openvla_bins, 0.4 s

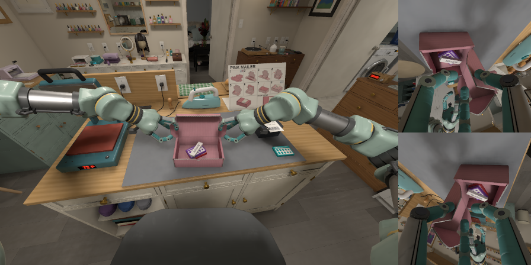R 110 -6 553, -59 31 74, -54 53 -65, 35, tips 0 -30 146, 20 12 146, -21 12 146. L -115 -7 552, 58 30 75, -56 -53 64, 35, tips 0 30 146, 20 -12 147, -20 -12 146. Base. Head -1 43. Camera 1403, 0 -73 -68

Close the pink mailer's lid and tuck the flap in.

151 126 132 140 102 104 56 128 129 129 130 129 129 126 129 129 104 126 133 141 154 152 56 128 126 129 132 126 129 124 126 130 128 128 128 128 128
